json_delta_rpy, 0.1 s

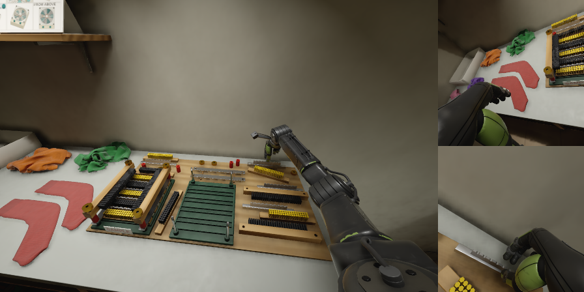R 580 -610 70, 0 1 -100, 76 -66 -1, 14, tips 15 32 124, 24 61 126, 6 62 125, -10 40 66, -21 39 60. L 473 289 263, 0 0 -100, -100 0 0, 96, tips 15 12 123, 21 -106 124, 4 -106 125, -13 -107 122, -28 -104 102. Base. Camera 101 -45 590, 73 -42 -54, -50 -87 0

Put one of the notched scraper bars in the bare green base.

{"right": {"position": {"x": 0.3, "y": -0.6, "z": -2.2}, "rotation": {"roll": 0.0, "pitch": 0.0, "yaw": 1.0}}}
